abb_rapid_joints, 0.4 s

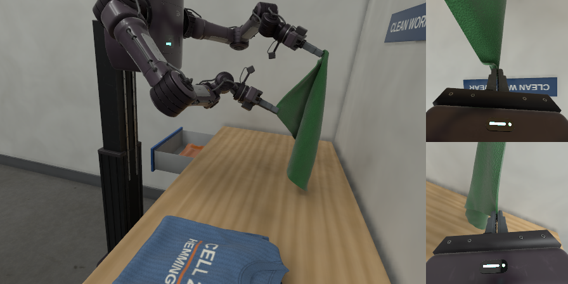R joints 48 20 -97 107 67 -65 3, 524 43 1160, 91 16 -38, 30 -89 34, 2. L joints 77 48 -63 113 -57 -53 -68, 644 136 1363, 91 -8 -40, 14 98 13, 2. Torso joints 940. Base. Camera 572 -907 1372, -26 90 -36, 95 30 7
T_ROB_R: MoveAbsJ [47.9,20.0,-97.4,107.1,67.5,-65.3,2.6], vmax, fine, tool0;
T_ROB_R: g_MoveTo 2.5;
T_ROB_L: MoveAbsJ [76.6,47.8,-62.7,113.0,-57.0,-52.6,-67.5], vmax, fine, tool0;
T_ROB_L: g_MoveTo 2.4;
Set_torso [940.3];
Set_base [0.0,0.0,0.0];

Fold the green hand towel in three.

T_ROB_R: MoveAbsJ [49.6,27.8,-94.4,114.2,60.4,-69.6,-2.5], vmax, fine, tool0;
T_ROB_R: g_MoveTo 0.0;
T_ROB_L: MoveAbsJ [72.8,46.4,-58.7,111.9,-56.4,-54.2,-53.9], vmax, fine, tool0;
T_ROB_L: g_MoveTo 0.0;
Set_base [0.2,0.2,0.0];
